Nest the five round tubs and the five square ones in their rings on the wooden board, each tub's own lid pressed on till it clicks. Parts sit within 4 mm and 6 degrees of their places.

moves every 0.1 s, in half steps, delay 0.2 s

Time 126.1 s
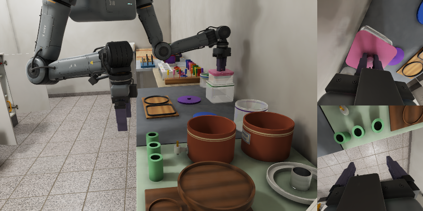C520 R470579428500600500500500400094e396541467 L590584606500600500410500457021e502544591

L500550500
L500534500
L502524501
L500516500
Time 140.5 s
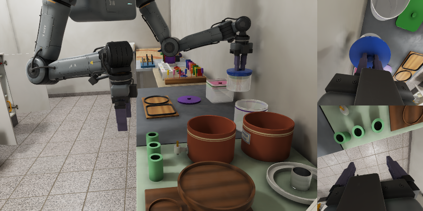C520 R470579428500600500500500400094e396541467 L600566541500600500401500485021e518535572

L510496395498518499500
L508498394498518499500
L508498396500516500500
L509498405500516500500
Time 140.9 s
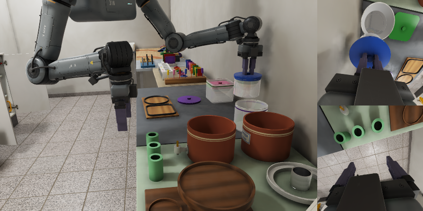C520 R470579428500600500500500400094e396541467 L601566520500600500400500497021e524527561

L510498418500514500500
L507500443498510499500
L504500467
L499502487500502500500
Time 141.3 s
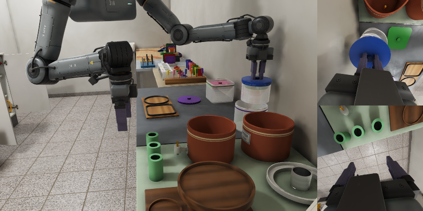C520 R470579428500600500500500400094e396541467 L603566499500600500400500509021e530517552

hold
L502498501
hold
L499498502
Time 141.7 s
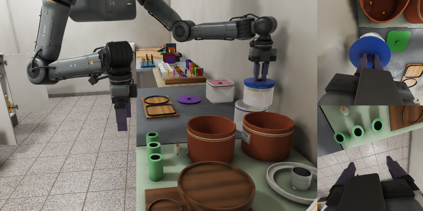C520 R470579428500600500500500400094e396541467 L603566498500600500400500510021e531516551

L495502509
L487504517
L483508523
L483516523
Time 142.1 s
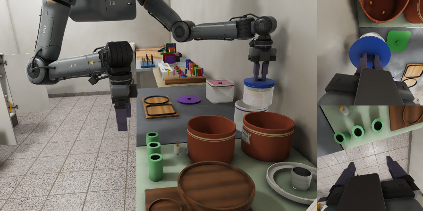C520 R470579428500600500500500400094e396541467 L602567499500600500400500510021e529518552

L488530515
L496544505
L500560500
L502574501
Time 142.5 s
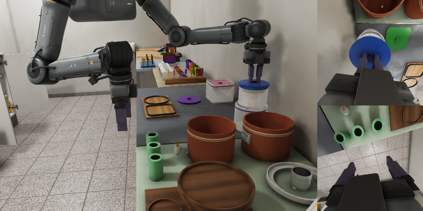C520 R470579428500600500500500400094e396541467 L599572503500600500400500510021e526523555

L500578500
L500570500
L503552499
L502536501
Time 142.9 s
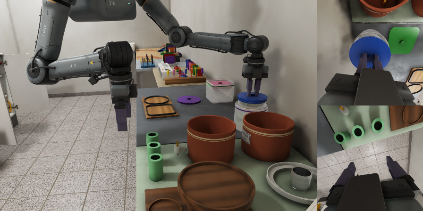C520 R470579428500600500500500400094e396541467 L599588503500600500400500510021e527522556

L500524500
L500518500
hold
L501502498500500500510
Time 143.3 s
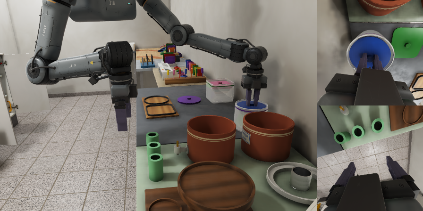C520 R470579428500600500500500400094e396541467 L599597503500600500400500510021e529520555

L500500500500500500507
hold
hold
hold
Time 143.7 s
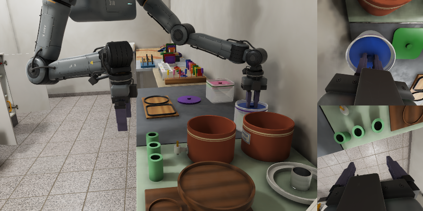C520 R470579428500600500500500400094e396541467 L600597503500600500400500510031e529520555

hold
hold
hold
L500490500
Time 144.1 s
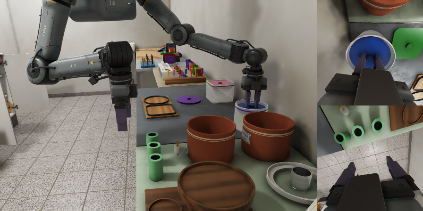C520 R470579428500600500500500400094e396541467 L599597503500600500400500510028e529520555

L498476499
L494458498
L486446497500500500510
L474456496
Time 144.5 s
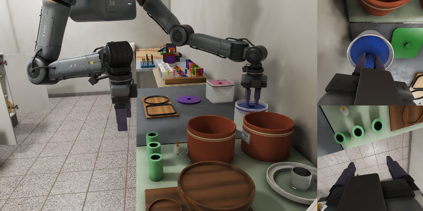C520 R470579428500600500500500400094e396541467 L599590503500600500400500510028e527522556

L461476496
L446496495500498500500
L435508492
L418516490500498500500
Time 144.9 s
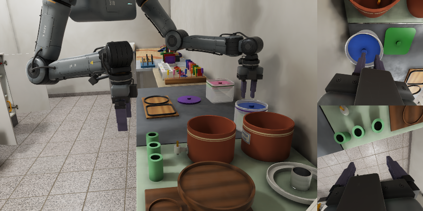C520 R470579428500600500500500400094e396541467 L591585502500600500400500509036e519529558

L408520488
L406528488499498502500
L414532491
L435536492500498500500
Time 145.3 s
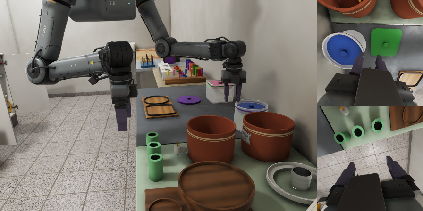C520 R470579428500600500500500400094e396541467 L571590499500600500400500507038e506537562

L455542496
L471556497
L482564497
L490552498
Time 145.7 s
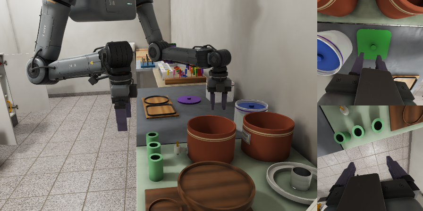C520 R470579428500600500500500400094e396541467 L560600498501600500400501506038e499541566

L496532500
L497516501
hold
hold
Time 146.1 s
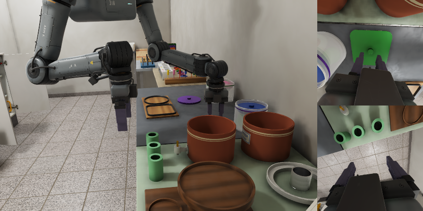C520 R470579428500600500500500400094e396541467 L558608498500600500400500506038e499541566

hold
L501510498
L501524498
L501536498
L500544500e502496488
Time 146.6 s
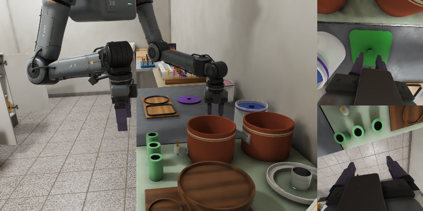C520 R470579428500600500500500400094e396541467 L558611498500600500400500506038e500541565

L500538500
L500526500
L502512501500498500500
hold
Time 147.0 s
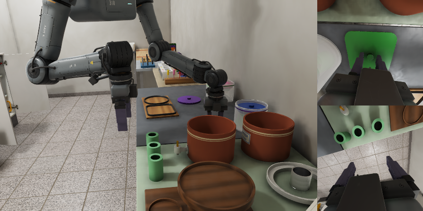C520 R470579428500600500500500400094e396541467 L558618498500600500400500506038e501540564

L499500497500500500500
L498500499500500500478
hold
hold
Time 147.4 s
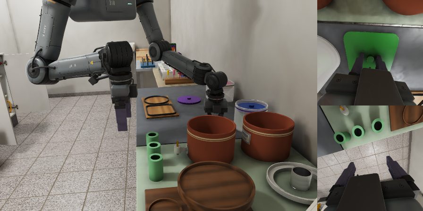C520 R470579428500600500500500400094e396541467 L558619498500600500400500506038e501540563

hold
hold
hold
hold
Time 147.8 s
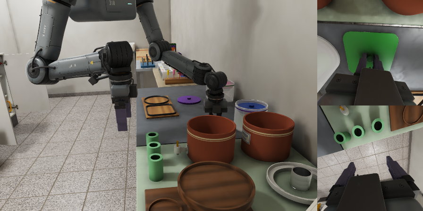C520 R470579428500600500500500400094e396541467 L558619498500600500400500506020e501540563

L500500500500500500494
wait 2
L500488500
L501474503
L500458511
L497446525
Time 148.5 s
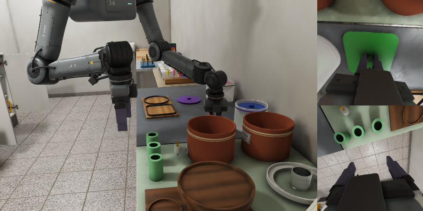C520 R470579428500600500500500400094e396541467 L558615498500600500400500506020e500540564

L496452550
L496464573
L496468588
L499468598
